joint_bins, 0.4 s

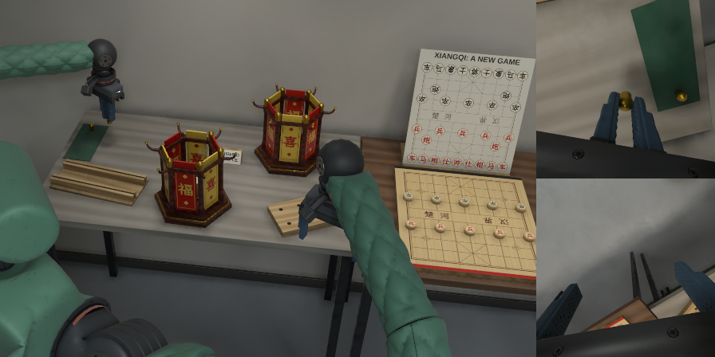R joints 150 79 -121 127 -65 106 -131, 498 -433 299, 0 -1 -100, 0 100 -1, 110. L joints 115 58 -117 94 102 -84 25, 810 451 109, 0 0 -100, 13 99 0, 16. Torso joints 462. Base. Camera -432 -790 1256, 68 37 -63, 51 -86 4

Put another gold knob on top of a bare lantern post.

128 128 128 128 128 128 128 255 136 112 135 142 138 122 156 0 127 128 128 128
